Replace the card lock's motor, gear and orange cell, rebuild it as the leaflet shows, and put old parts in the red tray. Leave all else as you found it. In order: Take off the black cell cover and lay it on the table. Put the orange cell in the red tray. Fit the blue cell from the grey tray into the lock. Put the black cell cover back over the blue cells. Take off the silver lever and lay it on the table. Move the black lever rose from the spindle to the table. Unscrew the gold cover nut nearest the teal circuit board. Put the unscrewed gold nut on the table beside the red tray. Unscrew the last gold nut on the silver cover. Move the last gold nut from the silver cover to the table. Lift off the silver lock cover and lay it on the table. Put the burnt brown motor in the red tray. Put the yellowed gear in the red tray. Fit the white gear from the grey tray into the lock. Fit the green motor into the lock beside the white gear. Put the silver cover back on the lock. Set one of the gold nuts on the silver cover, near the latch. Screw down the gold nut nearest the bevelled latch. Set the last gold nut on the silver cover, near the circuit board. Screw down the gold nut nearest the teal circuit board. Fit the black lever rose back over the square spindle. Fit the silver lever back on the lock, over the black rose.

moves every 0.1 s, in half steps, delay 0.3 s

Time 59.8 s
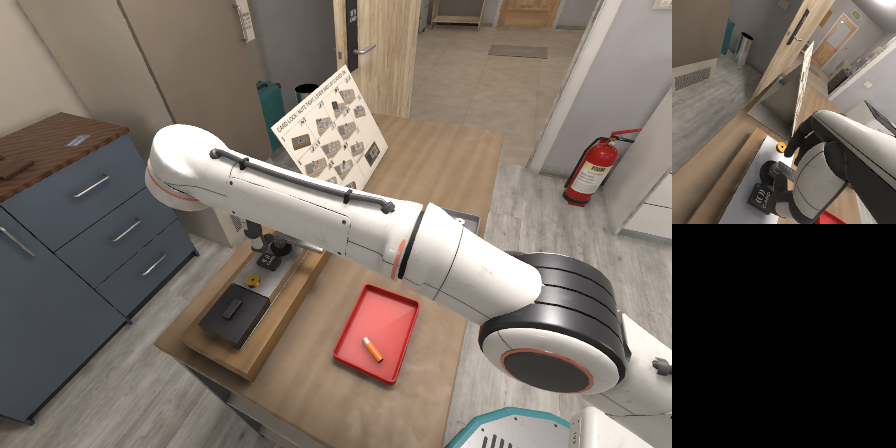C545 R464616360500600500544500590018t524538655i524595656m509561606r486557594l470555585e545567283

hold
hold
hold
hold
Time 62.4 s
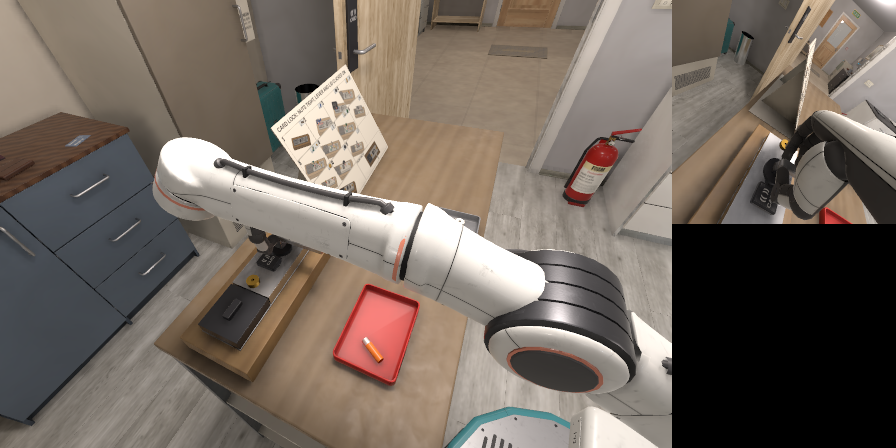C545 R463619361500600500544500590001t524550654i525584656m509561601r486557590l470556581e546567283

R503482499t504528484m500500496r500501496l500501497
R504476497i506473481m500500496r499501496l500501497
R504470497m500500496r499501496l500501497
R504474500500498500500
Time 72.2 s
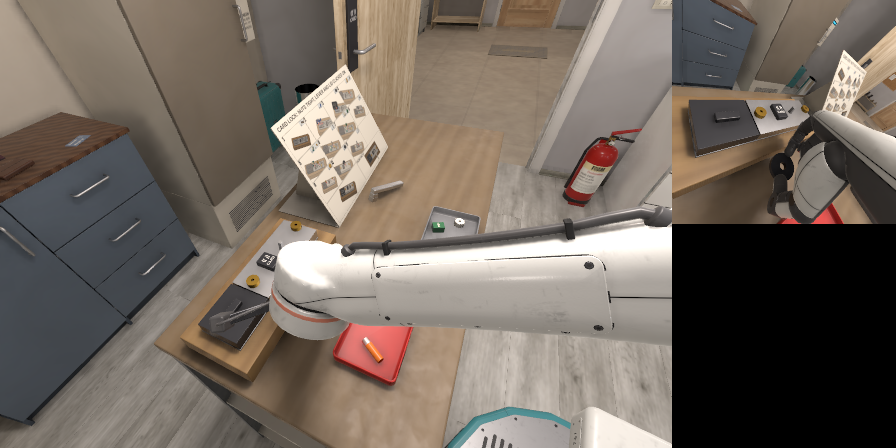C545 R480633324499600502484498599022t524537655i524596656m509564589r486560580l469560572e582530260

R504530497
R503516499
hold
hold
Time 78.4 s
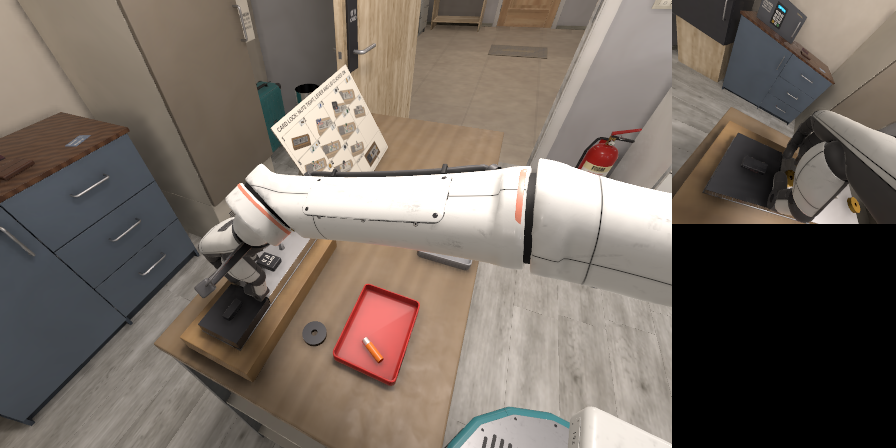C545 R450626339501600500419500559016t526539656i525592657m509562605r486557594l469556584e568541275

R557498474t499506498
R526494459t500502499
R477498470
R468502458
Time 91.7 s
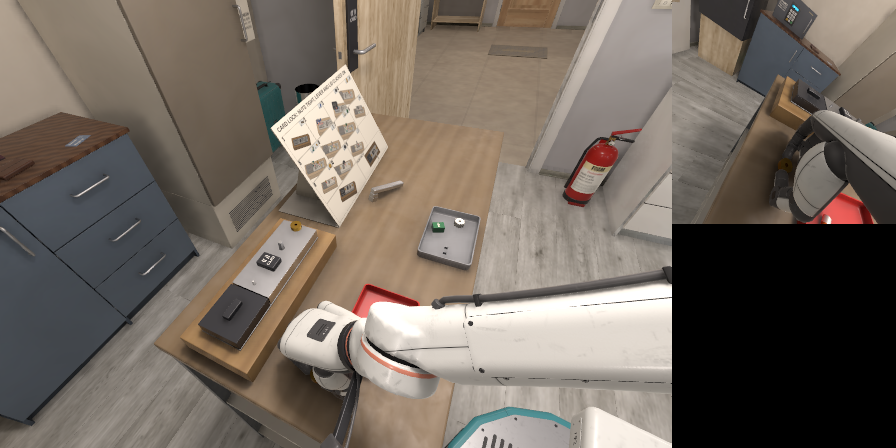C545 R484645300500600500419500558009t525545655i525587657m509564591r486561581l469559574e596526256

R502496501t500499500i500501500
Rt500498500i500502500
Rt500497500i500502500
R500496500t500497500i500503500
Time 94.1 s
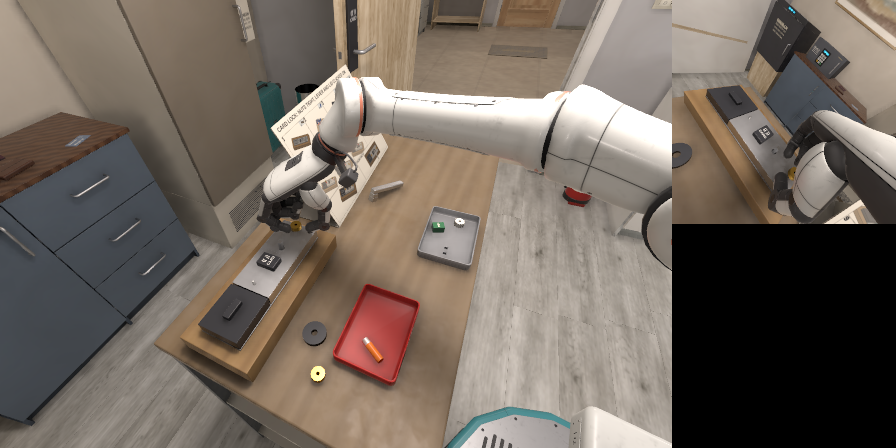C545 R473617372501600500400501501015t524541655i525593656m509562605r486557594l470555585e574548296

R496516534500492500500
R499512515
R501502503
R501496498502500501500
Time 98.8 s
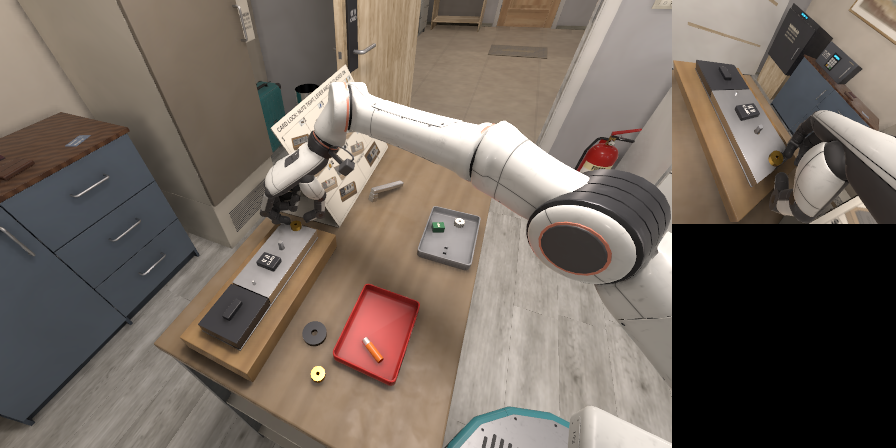C545 R474625380500600501400500493015t523542655i524596658m509562606r486557594l470555585e570559306

R509498457t501499500i501494498
R459496474i501494498
R436500498
R475504525i499500500
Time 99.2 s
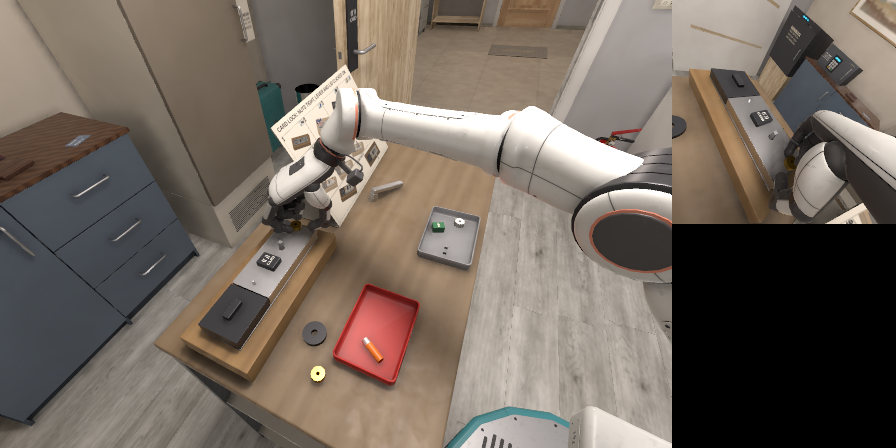C545 R474626371500600501400500493015t524541655i524594657m509562606r486557594l470555585e573551300

R509498543i500501500
R495496547t497501499
R479500541t496503498
R512502524t497506498
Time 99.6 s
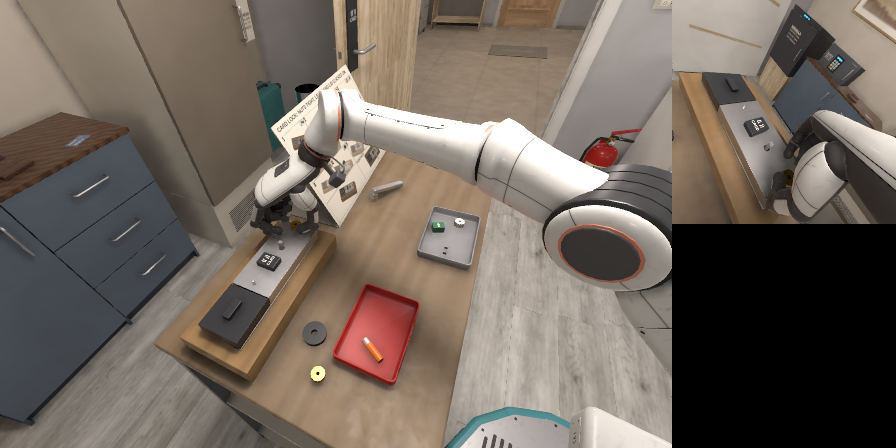C545 R468626375501600500400501493017t528538656i524592656m509562606r486557594l470555585e568560304

R558500510t499507498
R558494492t500502500
R514496469
R494500452t501499501
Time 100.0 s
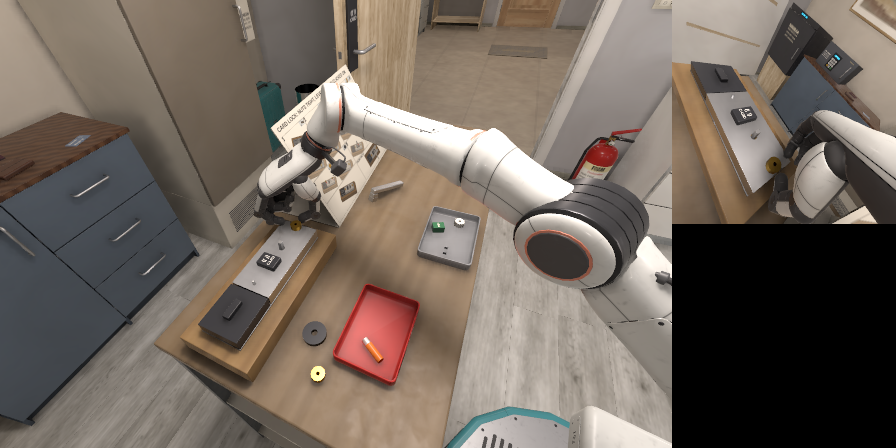C545 R473626381500600501400500493014t523542654i525592656m509562606r486557594l470555585e568563308

R512502443
R505498457i501494498
R451498477t500499500i500493498
R438502501i500497500
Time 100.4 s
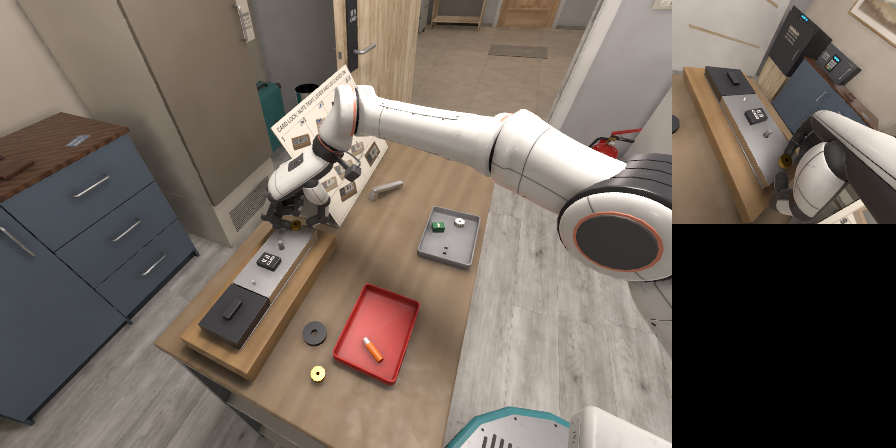C545 R474626373500600500400500493016t524542655i524597657m509562606r486557594l470555585e572553301

R482504526i500500501
R509498543
R491496547i500501500
R481500540t497504499
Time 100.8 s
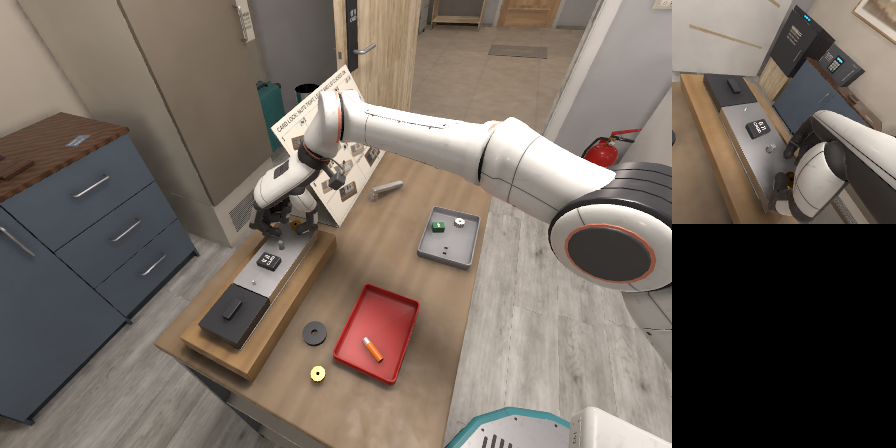C545 R468626374501600500400501493017t527539655i525592657m509562606r486557594l470555585e568558303

R517502523t498507498
R562498508t500506498
R555492490t500502499
R509496466t501499500
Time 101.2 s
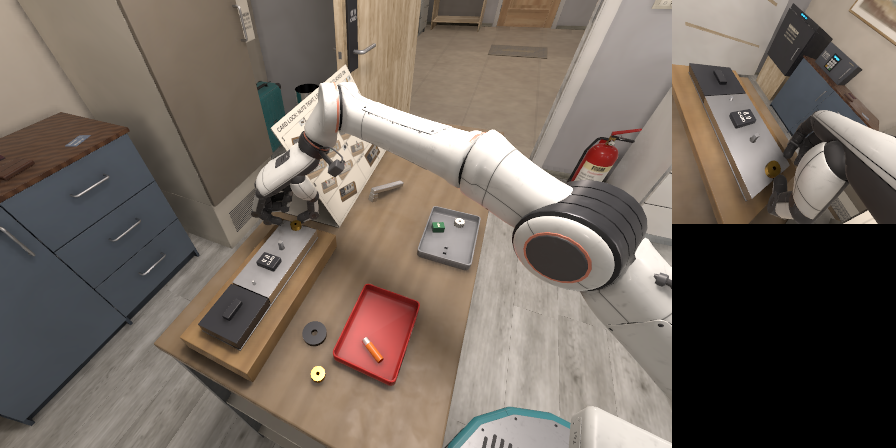C545 R467627381501600500400501493015t524540655i525592657m509562606r486557594l470555585e566567309

R494502452
R515502442
R529498461i501494498
hold
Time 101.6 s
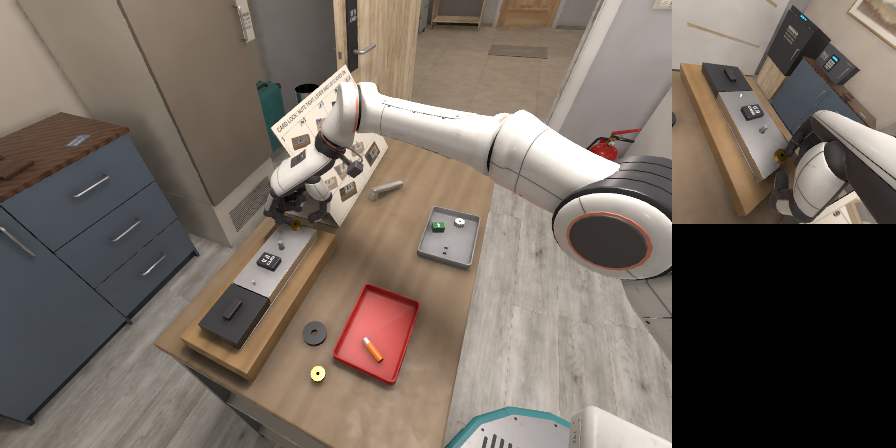C545 R473626376500600500400500493017t524541654i524597658m509562606r486557594l470555585e571556303

hold
Ri499500500
Ri500501500
hold
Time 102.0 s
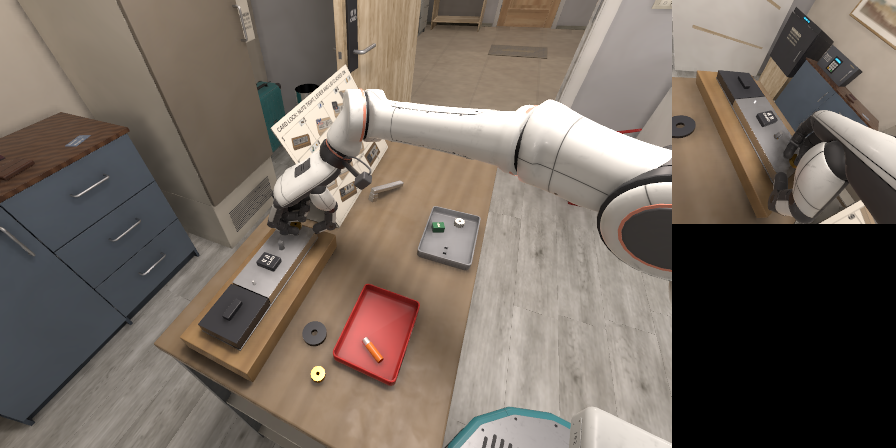C545 R476626371500600501400500493015t525541654i525591656m509562606r486557594l470555585e574550299

R492496498
R453498495
R426498495
R460502515
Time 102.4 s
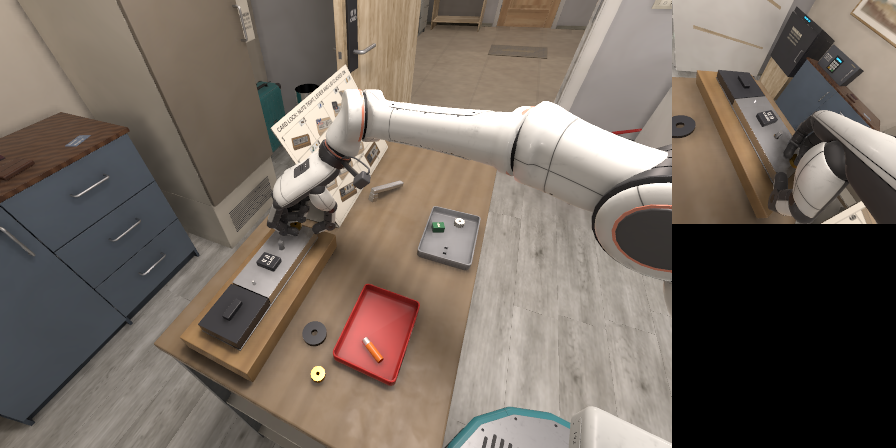C545 R474626371500600500400500493015t524541654i525592656m509562606r486557594l470555585e574551299

R505498539
R505496550
R480496546t495502499
R499500531t495506498
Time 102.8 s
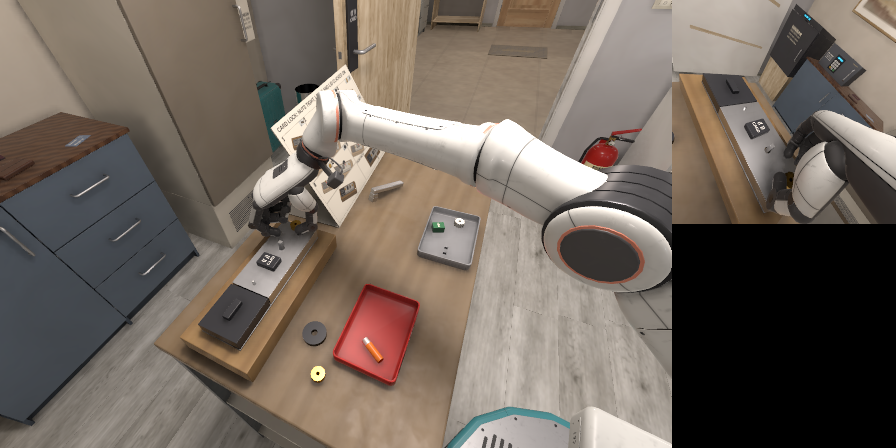C545 R467626374501600500400501493017t528539655i525592656m509562606r486557594l470555585e567559304

R547500514t498507498
R566494499
R528494476t501500500
R494500456t502499501
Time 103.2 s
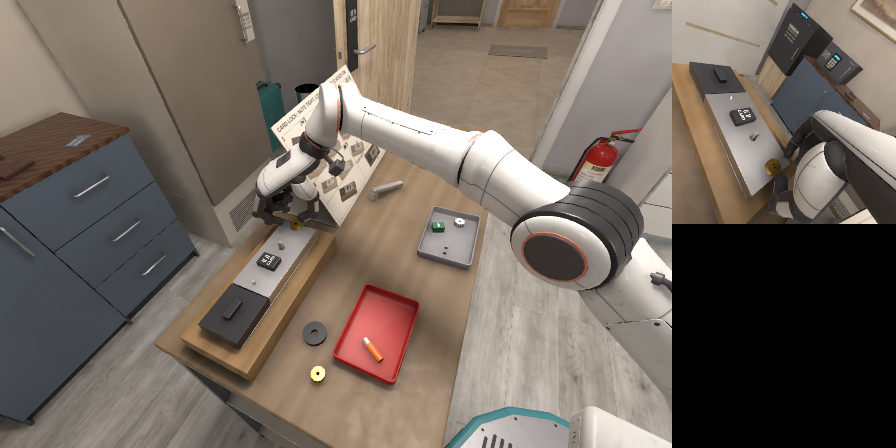C545 R472626381501600500400501493014t523542654i525592656m509562606r486557594l470555585e567564308

R505502444
R515498451i501494499
R470496471
R434500492i500496499
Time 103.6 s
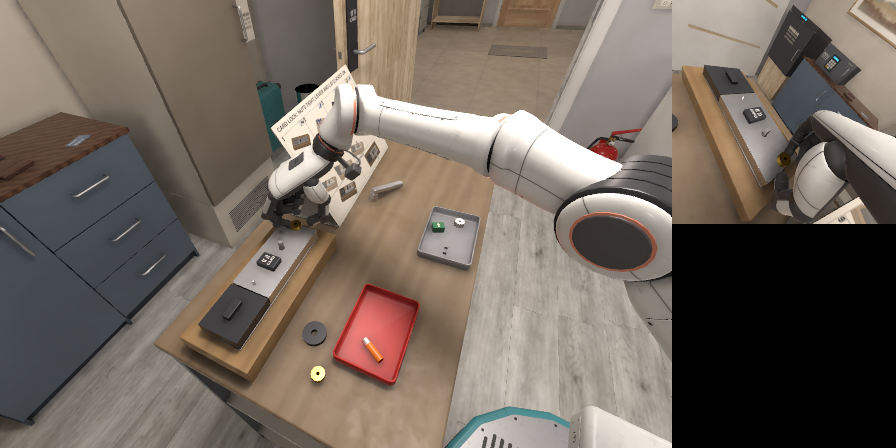C545 R473626374500600500400500493017t524541655i524597657m509562606r486557594l470555585e572554302

R463504519i499500500
R505498541i500501500
R502496548t497501500i500501500
R478498545
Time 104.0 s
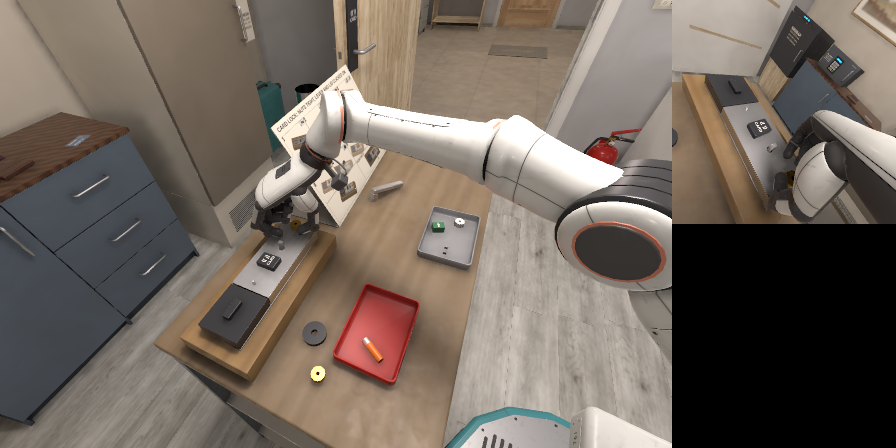C545 R467626373501600500400501493016t528540655i524592657m509562606r486557594l470555585e567558302

R503502529t496506498
R551500511t499507497
R565492496t500503499
R523494474t501500500
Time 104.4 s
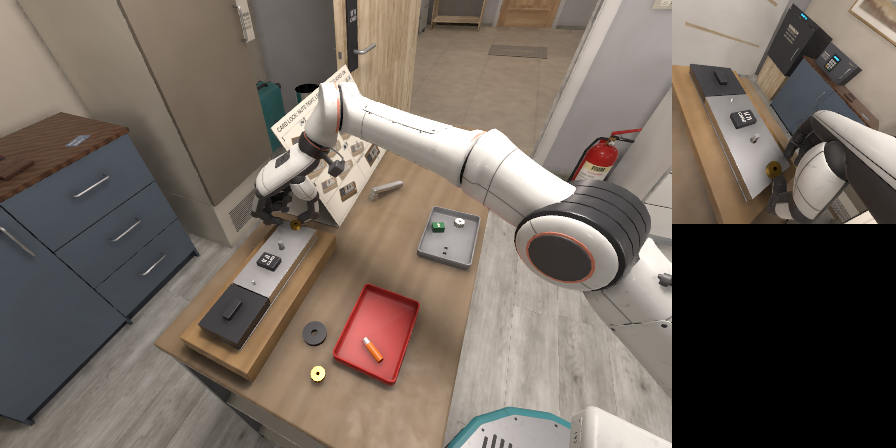C545 R466627381501600500400501493016t523540655i525592657m509562606r486557594l470555585e565568309

R492502455t501498501
R506504442i501496499
R511498454i501494498
R464496474
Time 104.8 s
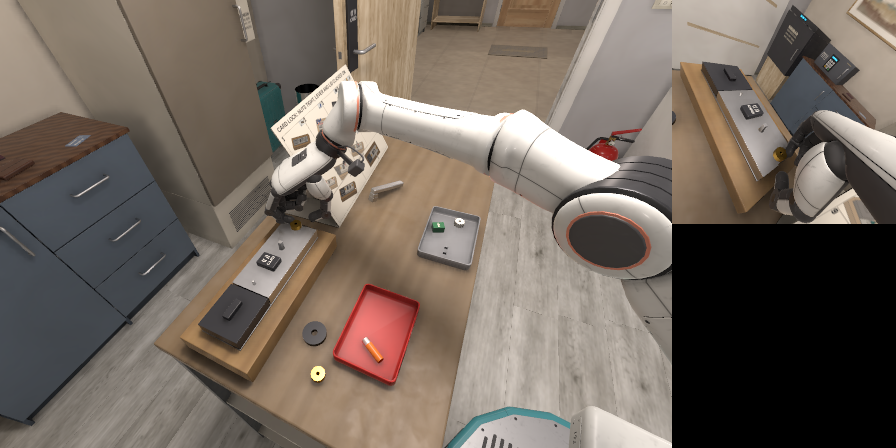C545 R473626375500600500400500493016t524541655i524597658m509562606r486557594l470555585e571557304

R435500495
R471504521i499500500
R508498540
R499496549i500501500
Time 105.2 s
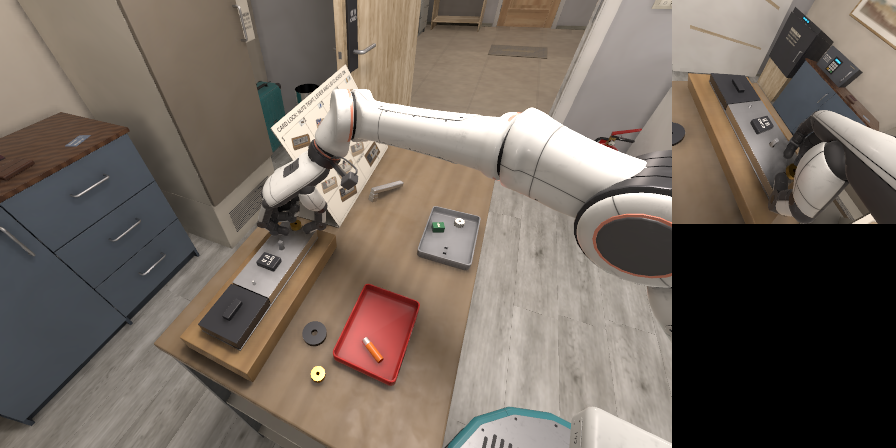C545 R467626371501600501400501493015t524540655i525591656m509562606r486557594l470555585e568556301

R478500542t496504498
R507502526t497506498
R555500511t499507498
R560494493t501502499
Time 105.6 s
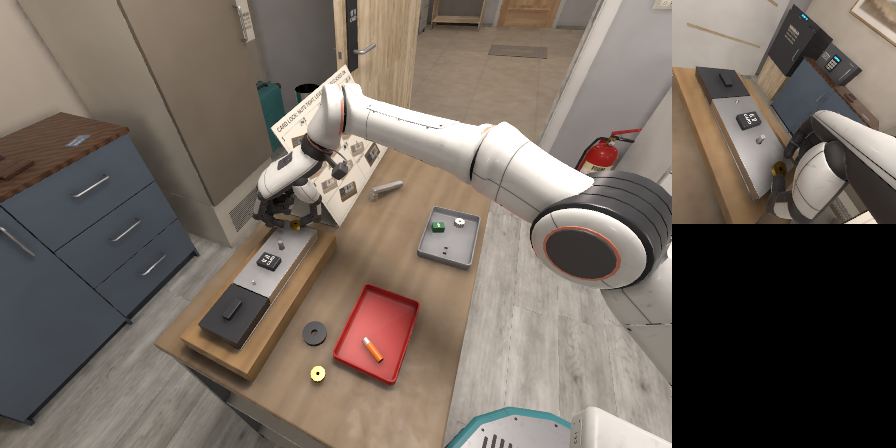C545 R466626380501600500400501493017t523538655i525592656m509562606r486557594l470555585e565567308

R514496469t501499500
R491502452t501498501i500499500
R510502442i501496499
R506498458i501495499
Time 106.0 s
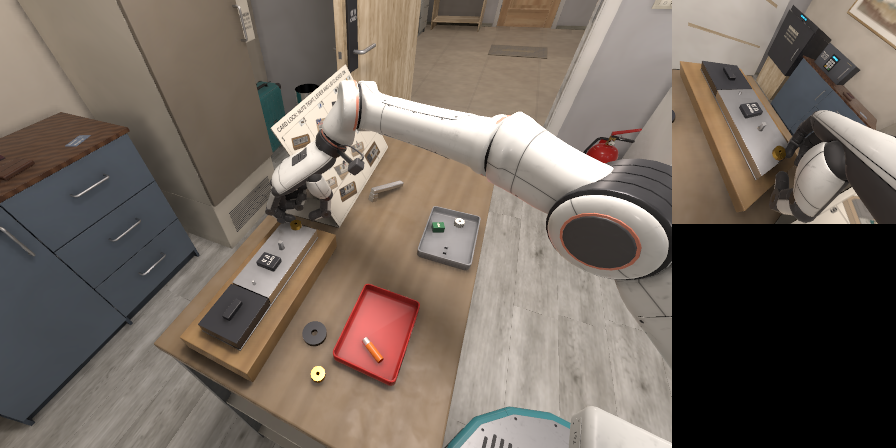C545 R474625380500600501400500494015t524542654i524596657m509562606r486557594l470555585e571558305

R456498477i501494499
R441502500i500498500
R482502526
R509498543i499501500
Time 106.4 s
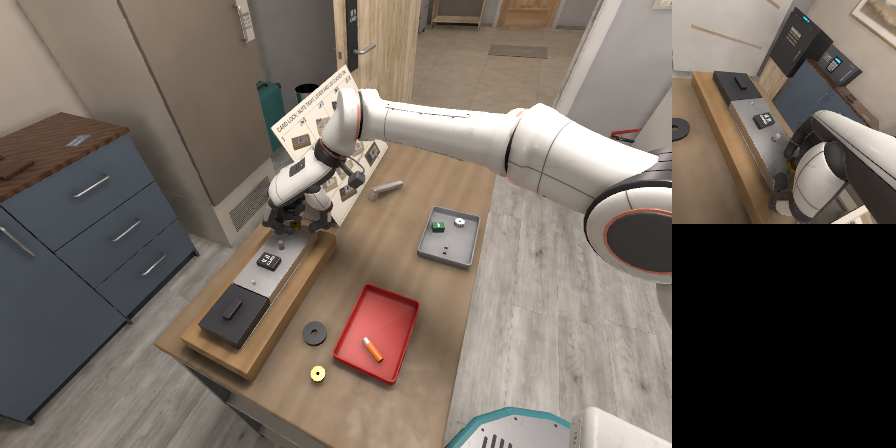C545 R468626371500600500400500493015t524541655i525591656m509562606r486557594l470555585e571554300

R491498547
R478502538t498503499i500501500
R504502522t499503499
R535498507t500501500
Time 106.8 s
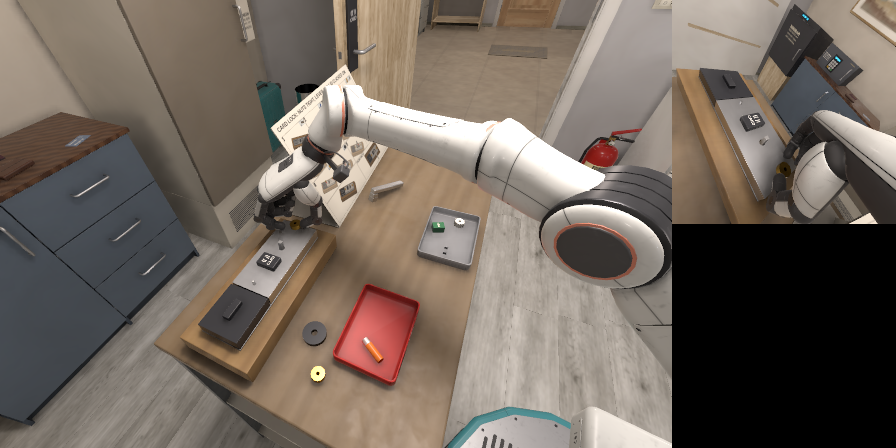C545 R466626379501600500400501493016t524540655i524592657m509562606r486557594l470555585e566564307

R531494480
R513496462
R502500470
R502498488
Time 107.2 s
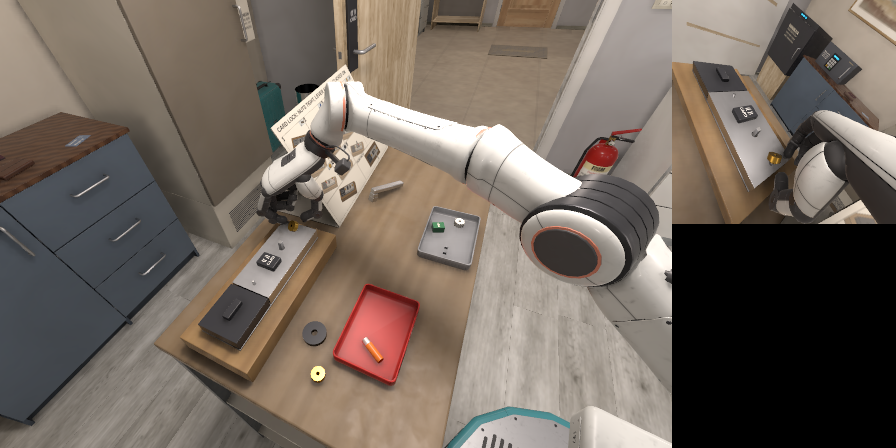C545 R470626380500600500400500493015t524541655i525593657m509562606r486557594l470555585e568562307

hold
hold
R501498498510510498500
R500496496521520495500
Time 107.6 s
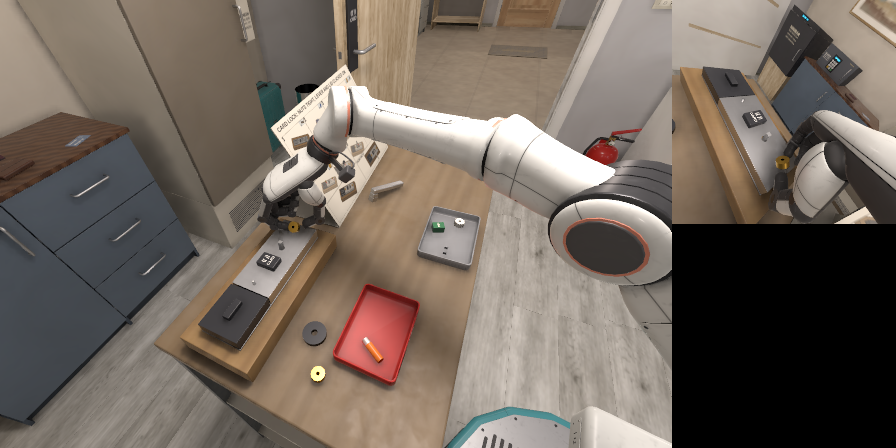C545 R470626376500600501400500493015t524541655i525593657m509562606r486557594l470555585e569558304

R500492491525522495500
R500494491527522496500
R499496493527522496500
R499496493525522495500
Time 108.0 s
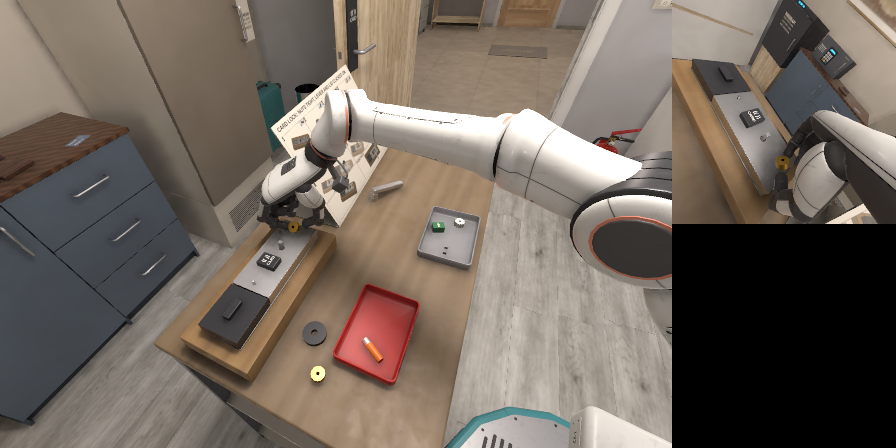C545 R470626376504599511400503505015t524541655i525593657m509562606r486557594l470555585e571550297

R499496493525522495500
R499496493528522494500
R499498493528522494500
R497498492528522494500
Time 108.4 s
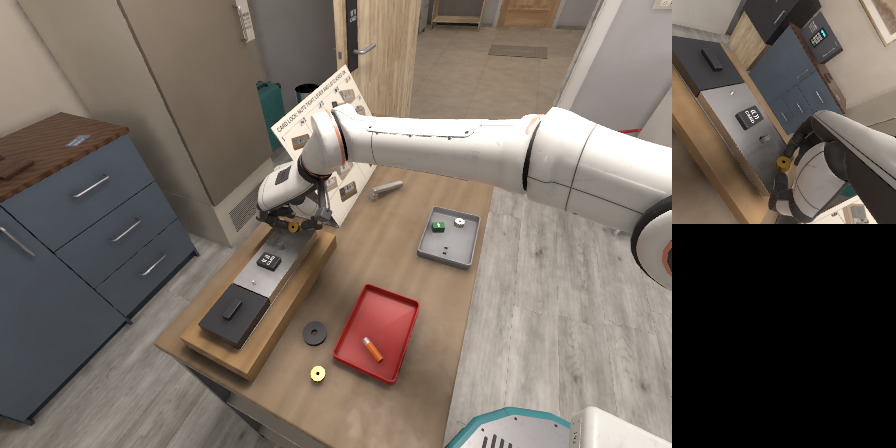C545 R470625376511596528403504523015t524541655i525593657m509562606r486557594l470555585e573543287

R497498494528522494500
R497498494525520495500
R497498496515512497500
R501498498
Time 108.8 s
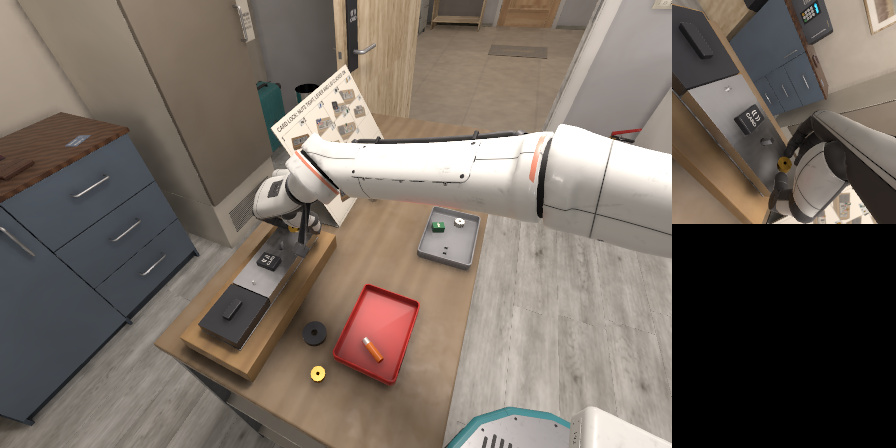C545 R470625375521587544409501541015t524541655i525593657m509562606r486557594l470555585e571541281

R503496499503500499500
R503498499
hold
hold
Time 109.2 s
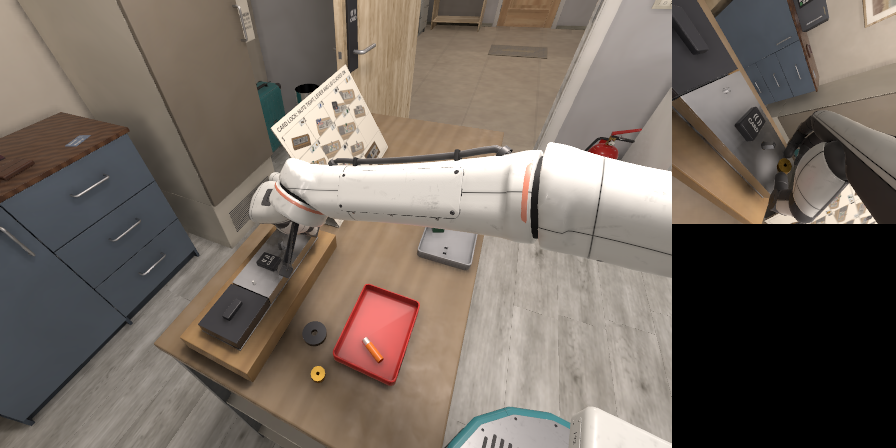C545 R470625375524585547410500544015t524541655i525593657m509562606r486557594l470555585e570541279

hold
R504498502
hold
hold
hold
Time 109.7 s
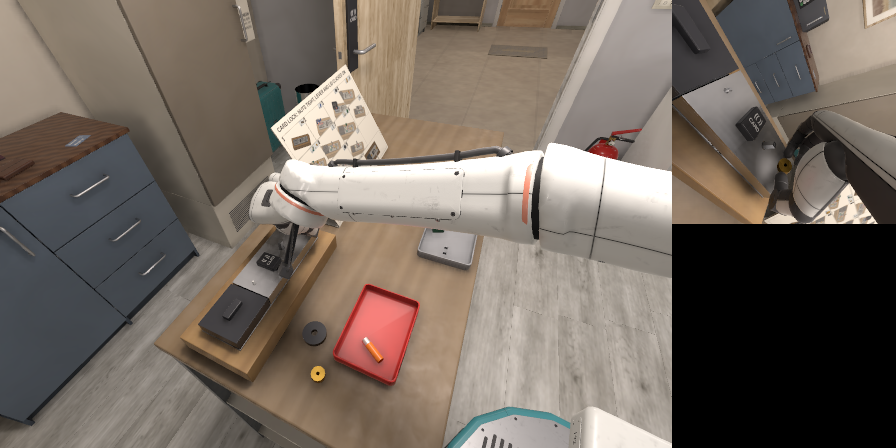C545 R470625375524585547410500544015t524541655i525593657m509562606r486557594l470555585e570541279

Rt500504500i500495500
hold
Rt500504500i500494500
Rt500499500i501494500
Rt501500499i501497498m500500499l500500499
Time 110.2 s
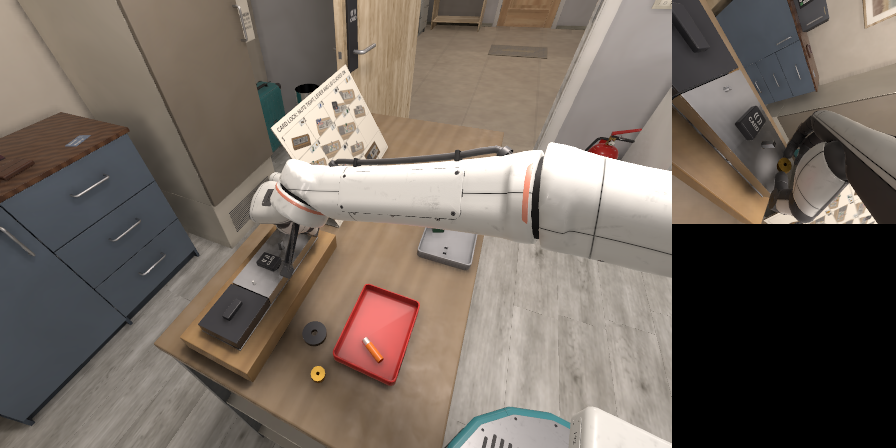C545 R470625375524585547410500544011t524544655i525590657m509562606r486557594l470555585e570541279

Rt501503498i501495497m500500496r500500496l500500496
Rt501507497i501494496m500499495l501500496
Rm500500495r500500496l501501496
R503496499t501508498i501493498m500500495r500500496l501501496
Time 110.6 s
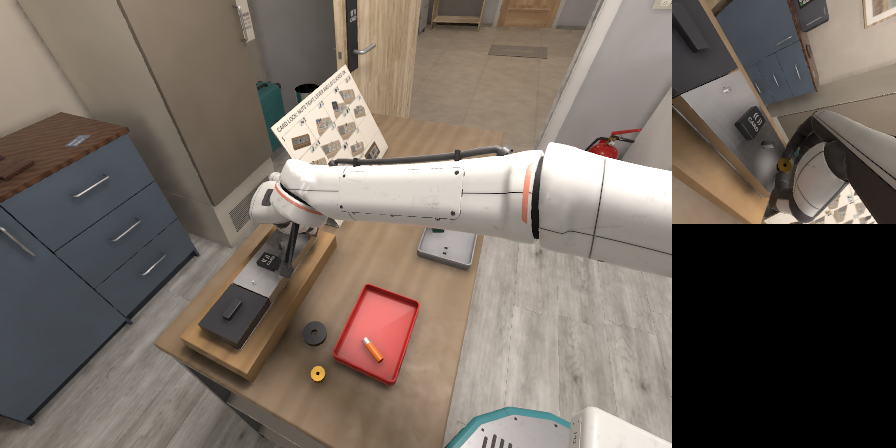C545 R470625375524585547410500544010t524543655i525587656m509562604r486557593l470556584e570541279

R501494498m500500495r500500496
R501492498m500500496r500501496l501501497
R500490496t500506497i501493497m500500496r500501496l500501497
R500488496m500500496r500501496l500501497
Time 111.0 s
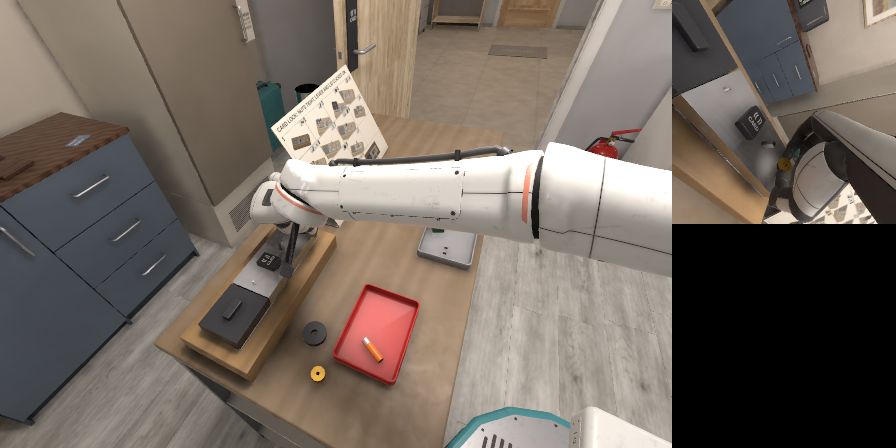C545 R470624375524585547410500544007t525545654i525587657m509561596r486557586l470557578e570541279

R500488496m500500496r499501496l500501497
R503482495
R507474495497500501500m500502498r499502498l500501498
R526478489494498503500
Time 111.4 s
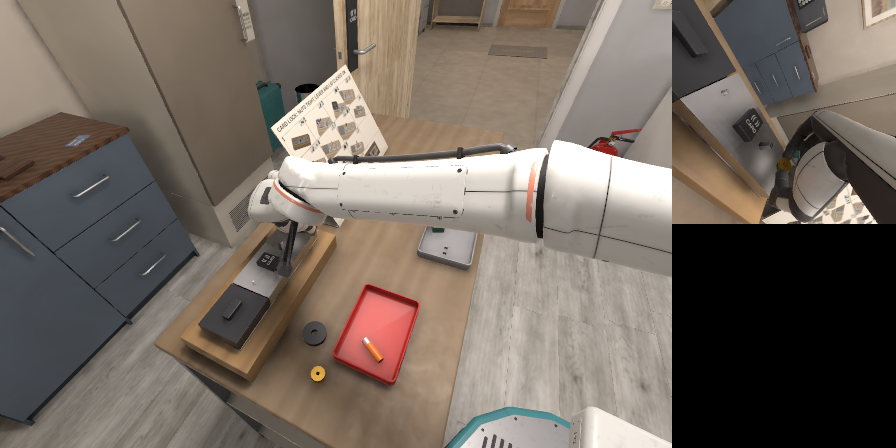C545 R470622375524585547410500544008t525545654i525587657m509561591r486558581l469558574e571541279

R553494481486496509500
R576508472478496511500t500506498m500501499r500502499
R589516468474494511500
R592520467471494512500
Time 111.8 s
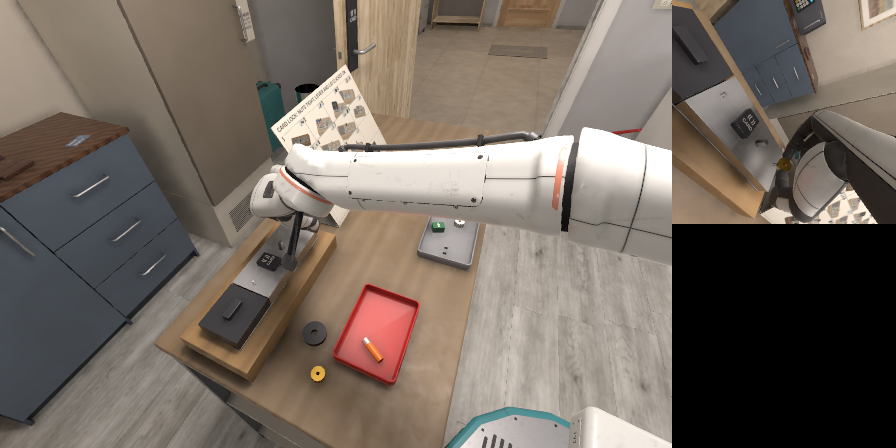C545 R475620372520588544410500543008t525545654i525587657m509563590r485560580l469559573e577536276

R592522467471494512500
R592524467469494511500
R595526466469494511500
R596528465468494510500
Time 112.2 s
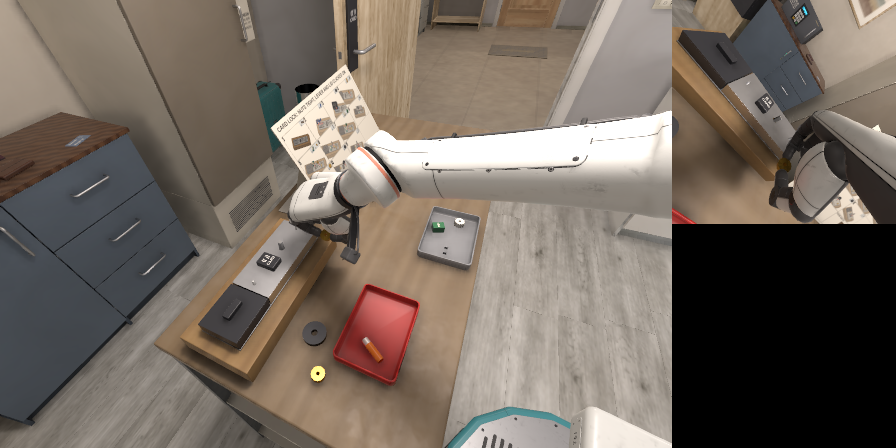C545 R493624363510596527408499538009t525545654i525587657m509564589r486561580l469559572e592529271

R597530463468494510500
R596532465468494510500
R593534465468494510500
R588532467469494508500
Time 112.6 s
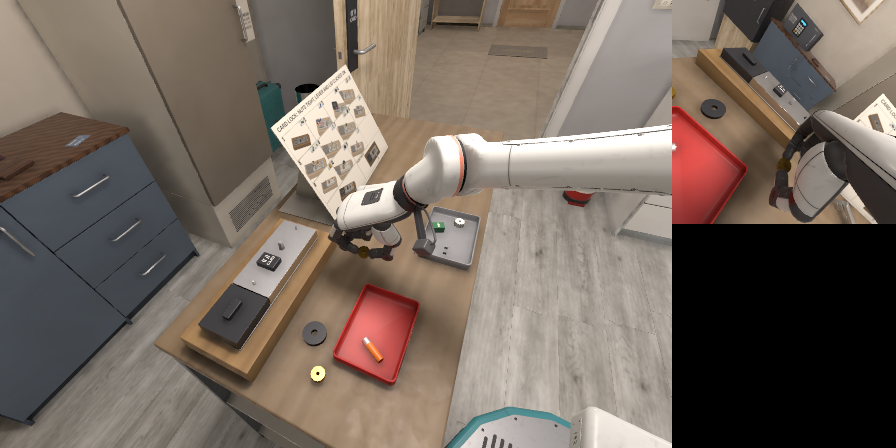C545 R516632353500600504406498533009t525545654i525587657m509564589r486561580l469559572e602526267

R577532470472494506500
R562530476477494506500
R548530482480496503500
R533528488486498501500
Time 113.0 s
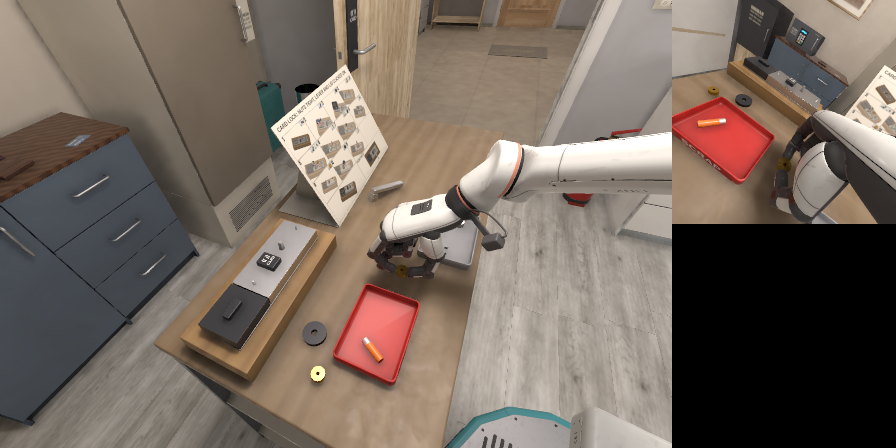C545 R531638346493599486405498530009t525545654i525587657m509564589r486561580l469559572e606526268

R517526493491498500500
R505520496
R501510498499500497500
hold
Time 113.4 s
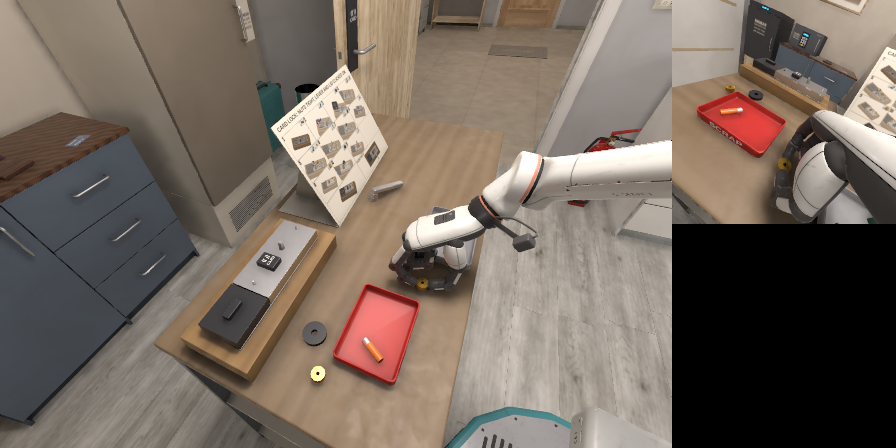C545 R539645343491597476404498528009t525545654i525587657m509564589r486561580l469559572e607527272

hold
hold
hold
hold
R498498499
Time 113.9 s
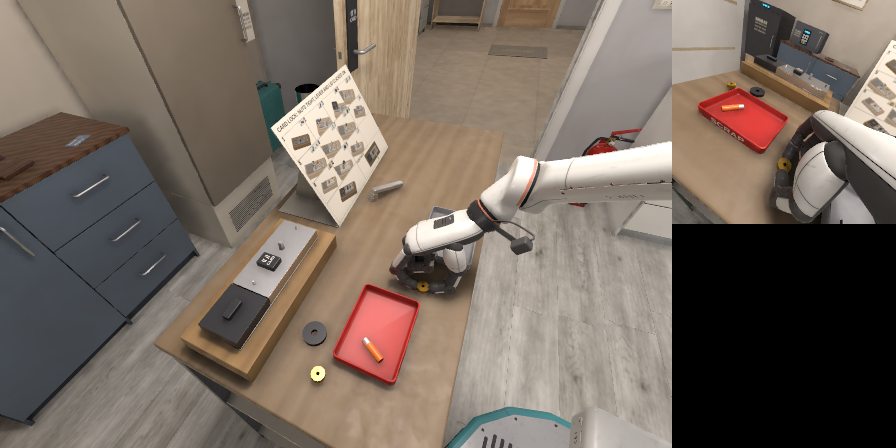C545 R539645343492597476404499528009t525545654i525587657m509564589r486561580l469559572e606527273

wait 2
R501498498t499505498
Rt500502499i501497498
Rt500499500i500501500
hold
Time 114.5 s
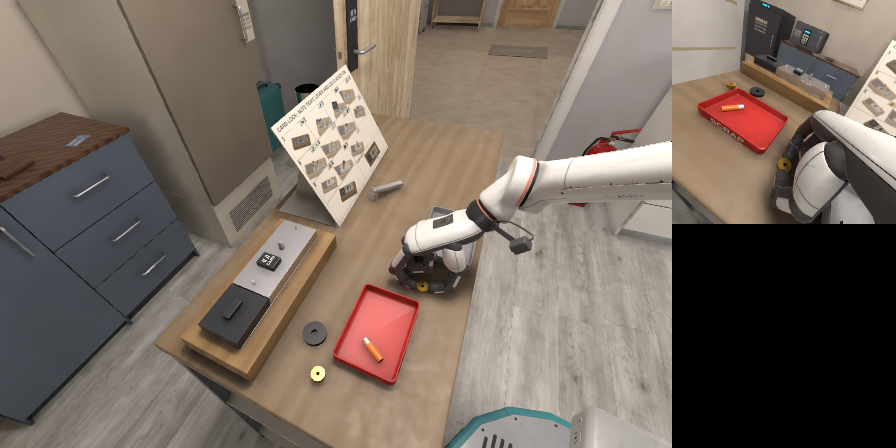C545 R538645343492597476404499528009t525545654i525587657m509564589r486561580l469559572e606527273

R501496498t500499500i499502500
R501492498t500498500i499502500
R501478498t500496500i500504500
R497462501t499491501i499509500m500498507r500497504l500500504
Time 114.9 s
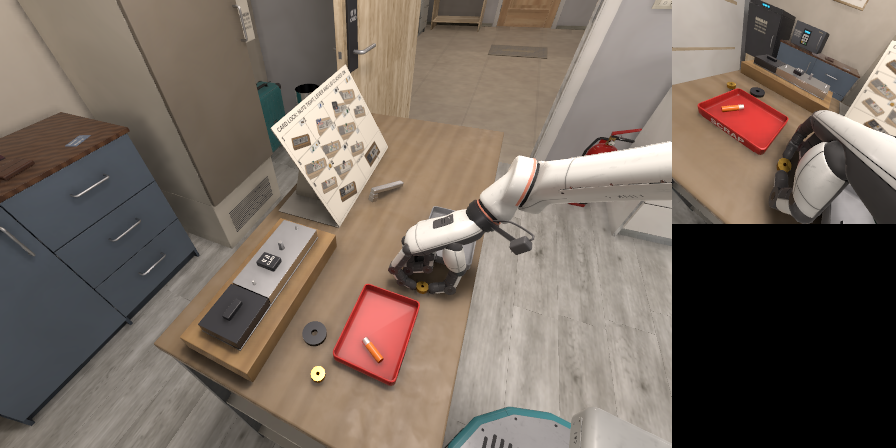C545 R538645342492597476404499528012t525543654i525589657m509564589r486561580l469559572e606527273

R483444502503500499500t498487506i498513504m500499508r500496506l500498505
R464434504504502500500t495486514i497516514m500500508r500499507l501497509
R440434507505504498500t497485519i498513519m500500509r500499504
R420442510508506497500t500485515i499517515r500500503l500501504
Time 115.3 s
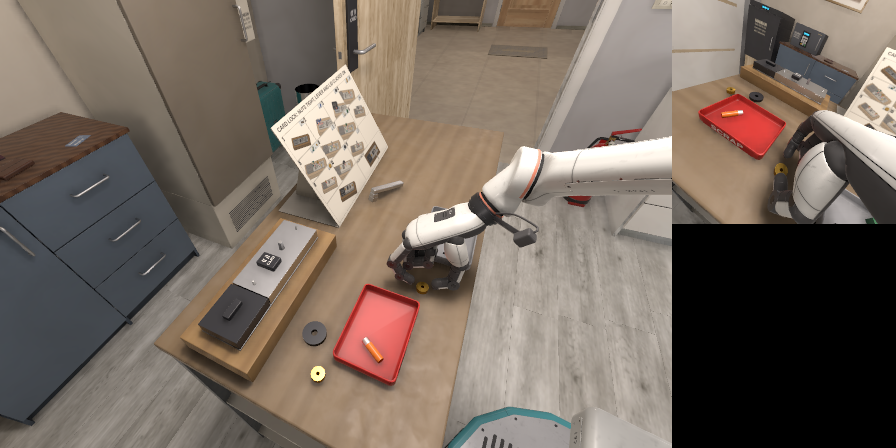C545 R536636343492597477404499529028t523532658i523601660m509562596r486558585l469558577e607526269

R408450512508506497500t501482508i500516507m500499506r500500503l501500503
R403452512510506498500t500485502i500514501r500500503l501500502
R403458512510506498500t500491500i500508500r500500503
R403460512510506498500t500496500r500500503l501499501
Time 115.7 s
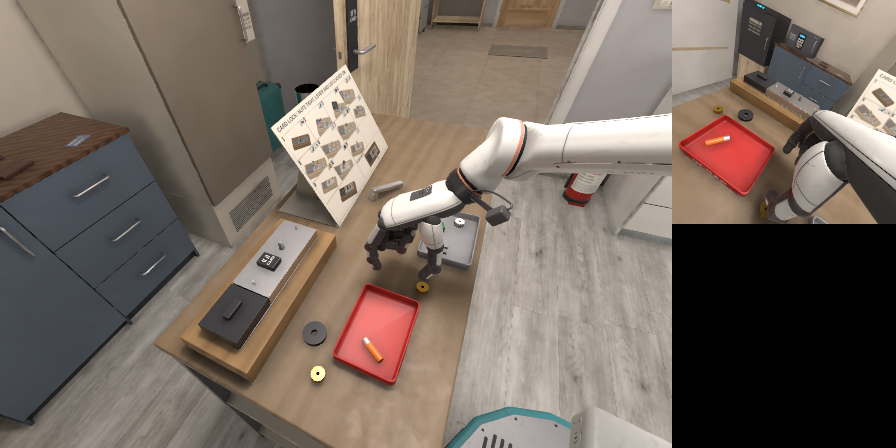C545 R520625346493598482405499532056t522514676i521621678m509562604r486558589l469557582e605526267

R402466514510506498500r500500503
R398466514511506501500r500499502
R396470513511506501500
R399476512510506498500
